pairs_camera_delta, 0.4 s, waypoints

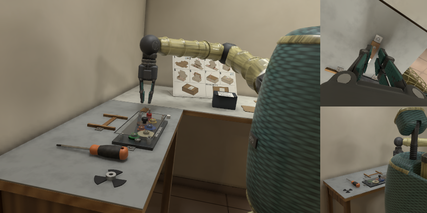R -62 -37 1053, -8 96 25, 100 9 0, 19. Base. Camera 293, 9 -96 -25

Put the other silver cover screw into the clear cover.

position x=-4 y=+29 z=+9 rotation rx=-0.1 ry=+0.0 rz=+0.0
